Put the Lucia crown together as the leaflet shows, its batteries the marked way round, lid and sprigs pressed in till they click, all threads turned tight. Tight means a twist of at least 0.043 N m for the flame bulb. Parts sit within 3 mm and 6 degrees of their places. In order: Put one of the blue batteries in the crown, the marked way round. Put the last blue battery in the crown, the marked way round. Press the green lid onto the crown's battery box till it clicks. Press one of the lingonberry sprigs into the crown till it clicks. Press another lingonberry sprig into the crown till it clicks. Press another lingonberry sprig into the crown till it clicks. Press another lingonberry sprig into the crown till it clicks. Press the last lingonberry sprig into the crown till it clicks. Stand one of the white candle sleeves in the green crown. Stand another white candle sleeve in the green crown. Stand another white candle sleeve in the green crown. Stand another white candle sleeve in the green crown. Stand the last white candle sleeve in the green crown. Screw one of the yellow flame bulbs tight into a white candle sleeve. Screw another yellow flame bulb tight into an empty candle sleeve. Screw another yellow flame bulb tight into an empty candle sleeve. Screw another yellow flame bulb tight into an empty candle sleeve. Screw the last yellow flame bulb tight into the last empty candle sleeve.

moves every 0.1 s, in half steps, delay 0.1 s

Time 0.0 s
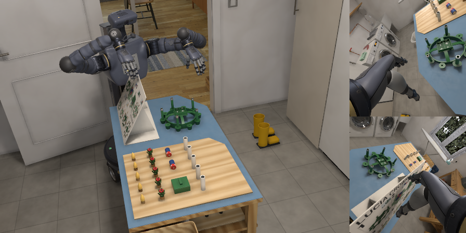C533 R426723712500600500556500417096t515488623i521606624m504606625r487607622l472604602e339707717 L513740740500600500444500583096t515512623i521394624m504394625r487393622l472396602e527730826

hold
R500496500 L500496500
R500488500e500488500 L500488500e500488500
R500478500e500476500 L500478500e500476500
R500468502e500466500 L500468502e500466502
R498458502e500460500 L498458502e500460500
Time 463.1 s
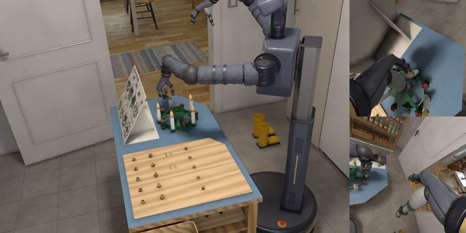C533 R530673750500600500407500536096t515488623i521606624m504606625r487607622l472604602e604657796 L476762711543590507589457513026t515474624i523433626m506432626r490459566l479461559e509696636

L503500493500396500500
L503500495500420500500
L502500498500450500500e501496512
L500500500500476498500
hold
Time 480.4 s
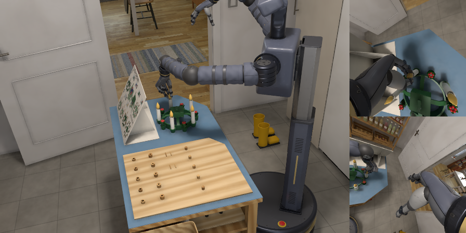C533 R530674750500600500407500536096t515488623i521606624m504606625r487607622l472604602e604657796 L477763712521590462544456422012t515467624i524440625m506439626r490459557l478459551e510699639

L509500502500606500500r499498499l500499499
L508500498500606500500e504504520
L508500498500590498500
L506500499500568500500
L502500500500540500500
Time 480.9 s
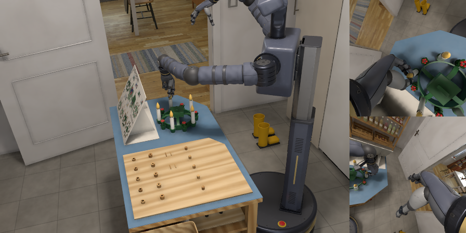C533 R530674750500600500407500536096t515488623i521606624m504606625r487607622l472604602e604657796 L477764712485590459470457415012t516467624i524440625m506439626r490457556l478458550e511701643

L500498498500516500500
hold
L500500500
hold
hold
L502498500500520500500
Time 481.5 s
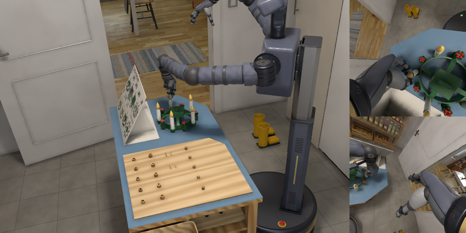C533 R530673750500600500407500536096t515488623i521606624m504606625r487607622l472604602e604657796 L477763712482590461464457417012t516467624i524440625m506439626r490457556l478458550e511701644

L504498499500544500500
L505500497498570500500
L507500494498590500500e503496516
L505500493500598500500t499487496i499506499
L503498493500600500500
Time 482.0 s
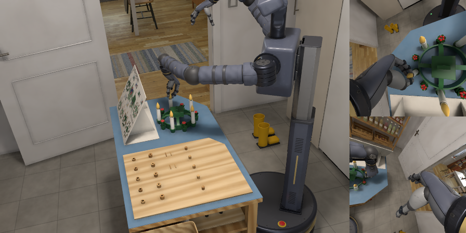C533 R530674750500600500407500536096t515488623i521606624m504606625r487607622l472604602e604657796 L477764712463590477424456451012t517467624i524440625m506439626r490457556l478458550e512702646

L502498491498600500500
L500500492498596500500e501492504
L501500494498578500500t495488496
L499498496500556500500
L500500498500530498500
